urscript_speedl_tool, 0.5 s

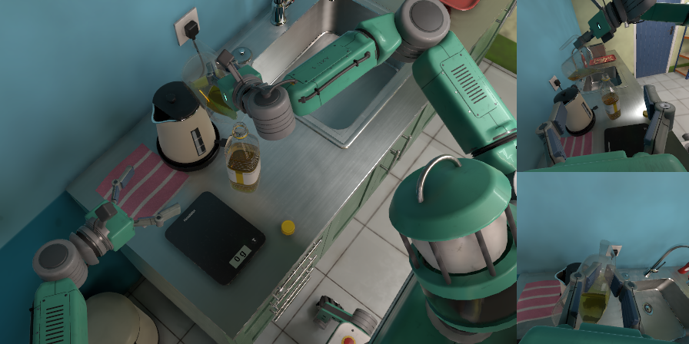R -106 774 642, -52 35 78, 83 0 56, 8. L -220 828 392, 63 17 76, 77 0 -64, 108. Base. Camera 1182, -2 89 46, 100 2 0

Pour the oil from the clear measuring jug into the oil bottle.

speedl(in_tool([0.001, -0.001, -0.009, -0.01, 0.06, -0.01]), a=5) # right
rq_move(255) # right
speedl(in_tool([0.000, 0.000, 0.000, 0.00, 0.00, 0.00]), a=5) # left
rq_move(18) # left
set_base([0.000, 0.000, 0.000])
